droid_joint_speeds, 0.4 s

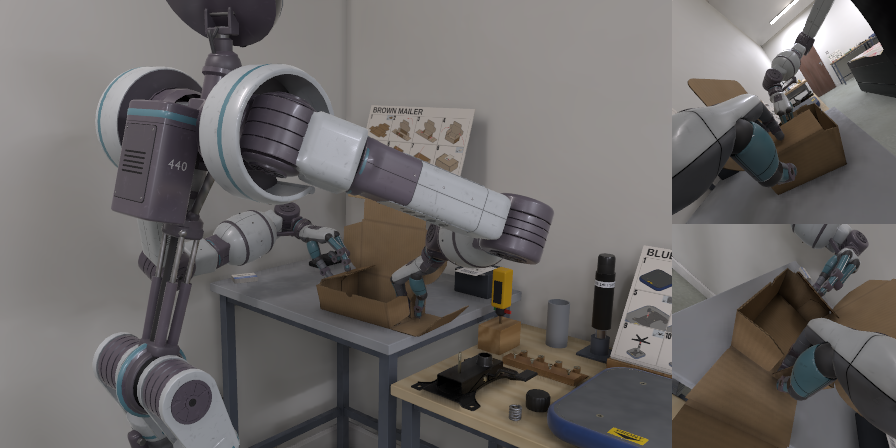R joints 79 34 -89 90 87 -43 -49, 671 13 23, 19 0 -98, -7 100 -1, 0, tips 18 43 153, 27 59 152, 6 62 152. L joints 33 30 -2 83 99 -90 -78, 634 262 93, 6 -54 -84, -10 83 -54, 30, tips 21 -24 153, 21 -96 154, 9 -54 93. Torso joints 531. Base. Camera -732 -1121 637, 69 70 -21, 71 -70 0

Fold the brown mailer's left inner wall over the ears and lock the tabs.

[0.00, 0.00, 0.00, 0.00, 0.00, 0.00, 0.00, 1.00, 0.000, 0.000, 0.000, 0.000, 0.000, 0.000, 0.000, 0.000, 0.000, 0.05, -0.03, -0.13, 0.00, -0.12, 0.02, 0.02, 0.72, 0.000, 0.003, 0.000, 0.001, 0.003, 0.000, 0.000, 0.000, 0.000, 0.000, 0.000, 0.000, 0.000]
